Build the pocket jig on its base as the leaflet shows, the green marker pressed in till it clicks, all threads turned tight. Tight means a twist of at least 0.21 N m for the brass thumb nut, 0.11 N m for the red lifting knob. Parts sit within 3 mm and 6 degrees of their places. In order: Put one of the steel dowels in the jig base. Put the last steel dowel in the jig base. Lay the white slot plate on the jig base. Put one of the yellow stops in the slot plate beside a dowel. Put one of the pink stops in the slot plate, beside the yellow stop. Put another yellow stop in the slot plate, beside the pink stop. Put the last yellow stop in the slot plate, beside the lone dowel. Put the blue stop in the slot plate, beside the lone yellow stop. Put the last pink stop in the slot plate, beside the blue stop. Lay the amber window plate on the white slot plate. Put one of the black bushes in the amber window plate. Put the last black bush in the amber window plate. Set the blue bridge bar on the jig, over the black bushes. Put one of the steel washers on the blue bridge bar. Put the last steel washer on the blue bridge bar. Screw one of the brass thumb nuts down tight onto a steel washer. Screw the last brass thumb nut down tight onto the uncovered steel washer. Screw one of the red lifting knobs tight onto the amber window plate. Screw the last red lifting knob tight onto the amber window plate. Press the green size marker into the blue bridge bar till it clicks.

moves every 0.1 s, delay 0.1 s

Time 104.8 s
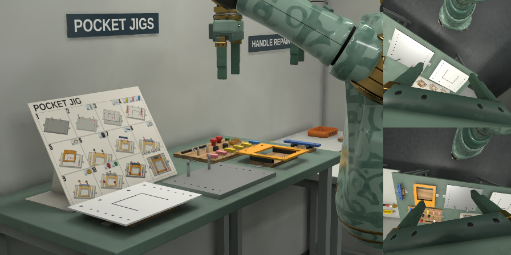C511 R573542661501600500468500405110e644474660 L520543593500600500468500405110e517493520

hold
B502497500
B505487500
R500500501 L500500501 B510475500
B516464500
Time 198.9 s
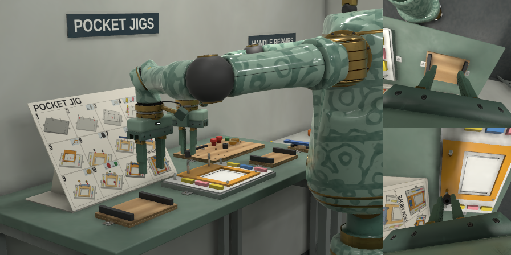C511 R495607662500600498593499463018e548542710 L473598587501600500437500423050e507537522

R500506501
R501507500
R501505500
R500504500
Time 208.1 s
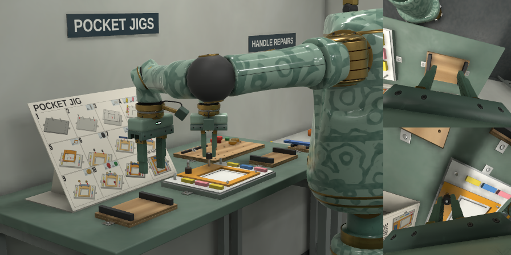C511 R511613682500600499600500493018e564547729 L473598587500600500437500423050e506536522

R501520500
R501507500
hold
hold
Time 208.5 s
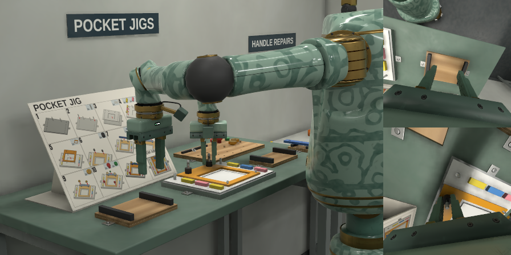C511 R511619682501600498600499493018e564550728 L473598587501600500437500423050e506537522

hold
R500500500500500500517
hold
R500499500
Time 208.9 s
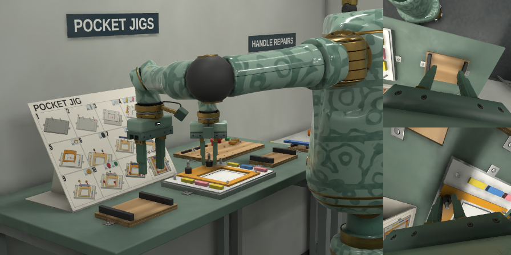C511 R511619682501600499600499493034e564550728 L473598587501600500437500423050e507537522

R500496500
R501486500500497501500
R503474502500494500500
R511465509500492500500
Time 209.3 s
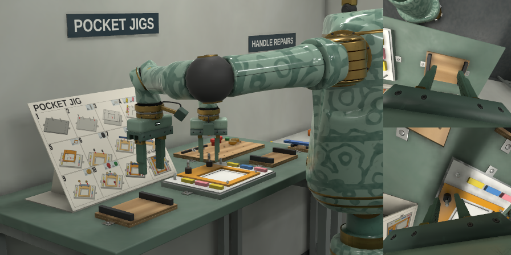C511 R511615682500600499600500496035e564549729 L473599587501600500437500423050e507537522

R520463517500490500500
R531475527500489500500
R539489534500489499500
R543497537500489499500
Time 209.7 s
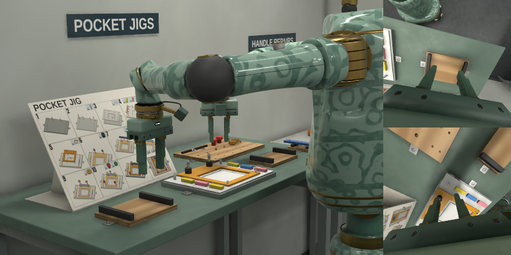C511 R521603691500600499599501511035e573541737 L473599587501600500437500423050e507537522

R544499537500489499500
R544500537500489499500
R543500537500488499500
R544500537501488499500
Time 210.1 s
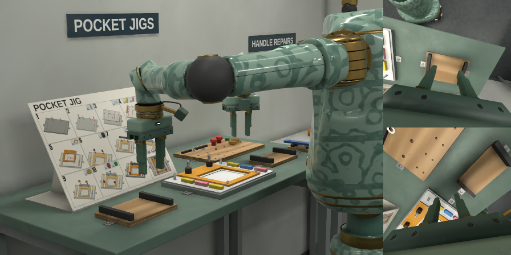C511 R539602706500600499596501528035e595540747 L473598587501600500437500423050e507537522

R544500537501489500500
R544500537500489500500
R543500537500489499500
R543500537500489499500
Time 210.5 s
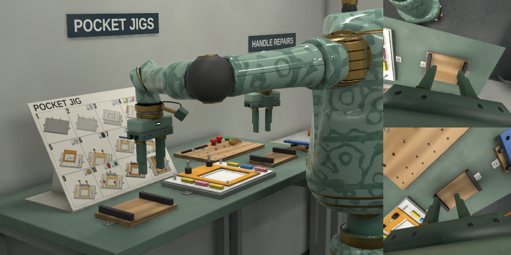C511 R558602722499600499590501544035e621537750 L473598587501600500437500423050e507537522

R543500537500489499500
R543500536500489500500
R543501536500488500500e546489482
R543501536500488500500e540491481
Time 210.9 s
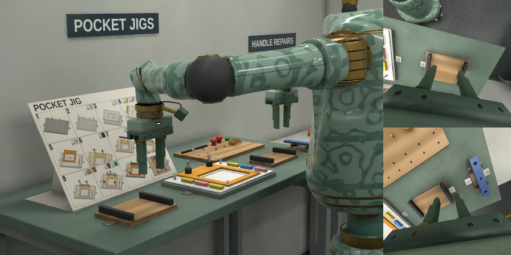C511 R576602738499600499582501558035e643530745 L473598587501600500437500423050e507537522

R542504535500489499500e533493482
R535516529501489499500e522498487
R526528522501488500500
R514529513500490500500
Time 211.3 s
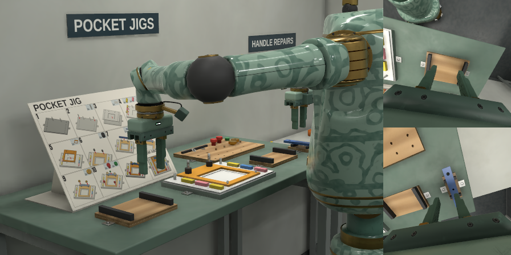C511 R592607751499600499571501571035e658527737 L473599587500600500437500423050e507537522

R507525505500493500500
R502514501501496500500
hold
R500500499
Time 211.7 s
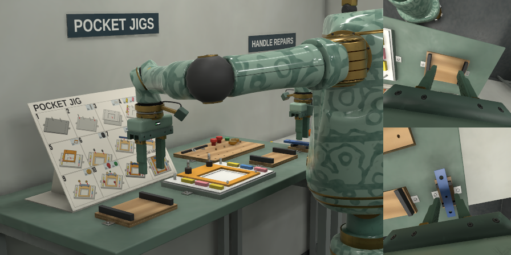C511 R595616754499600499564501577035e657529738 L473598587500600500437500423050e507537522

hold
R500501500
R500505499
R500510499
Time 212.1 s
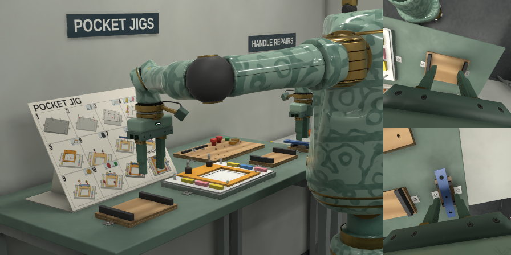C511 R595616754499600499564501577035e657529738 L473598587500600500437500423050e507537522

R500511500
R500510500
R500506500
hold
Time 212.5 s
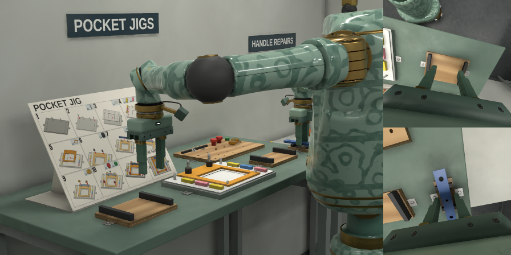C511 R595621754499600499564501577035e655529739 L473598587501600500437500423050e507537522

hold
R500499499500500500465
hold
hold
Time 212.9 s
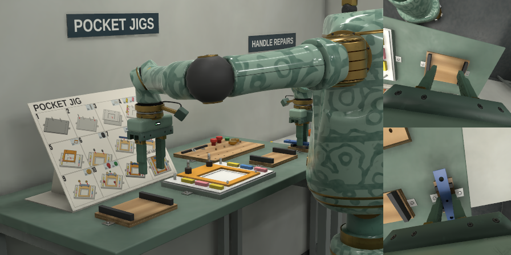C511 R595621754499600499564501577023e655529739 L473598587500600500437500423050e507537522

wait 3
R500498500500501500500
R497488497500504500500
R491479492500509500500
R479479481500514500500
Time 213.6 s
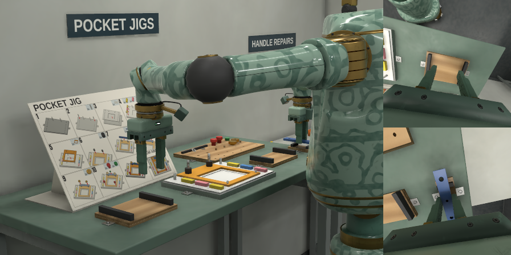C511 R594618753499600499568501574023e655529739 L473598587501600500437500423050e507537522

R467485471500517500500
R460490465500518500500
R458493463500519500500
R458494462500519500500
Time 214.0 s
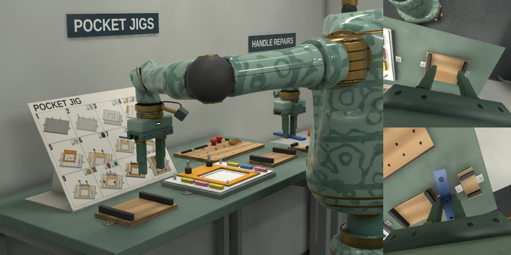C511 R579612740500600500584500555023e648530743 L473598587501600500437500423050e507537522

R458494462500519501500
R458494463500519501500
R459494463500519500500e447511508
R459494462500519500500e445507505
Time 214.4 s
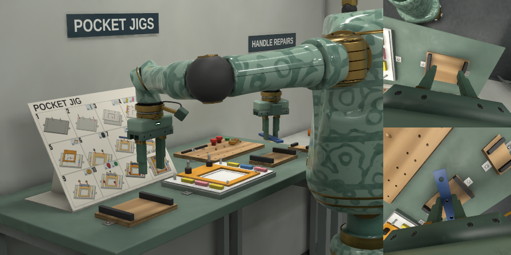C511 R562610724500600500596500529023e629536749 L473598587500600500437500423050e506537522

R458494462500519501500
R459495462499519501500
R459495463499519501500
R459495463500519500500
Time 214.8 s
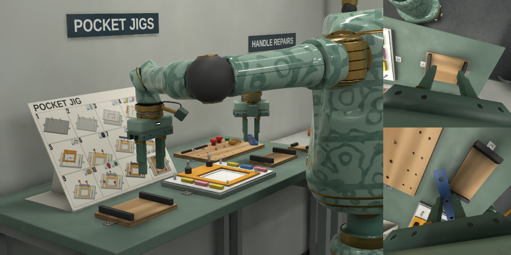C511 R544608708500600499600500502023e604539749 L473598587500600500437500423050e507537522

R459495462500519500500
R459495462500519501500
R459495463500519501500
R459495463499519501500
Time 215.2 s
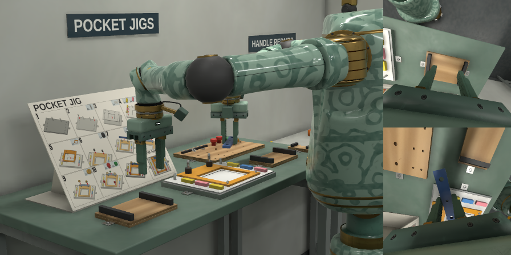C511 R525606692501600500596499473023e580539741 L473598587500600500437500423050e507537522

R460495463499519501500
R462498465499519501500
R467501469500518501500
R477507479500515501500
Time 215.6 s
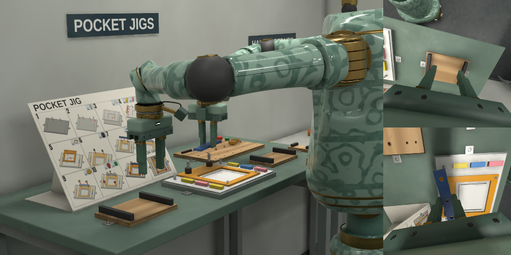C511 R508605677501600499585498448023e561538728 L473599587500600500437500423050e507537522

R486510488499512501500
R494508495499507501500
hold
hold
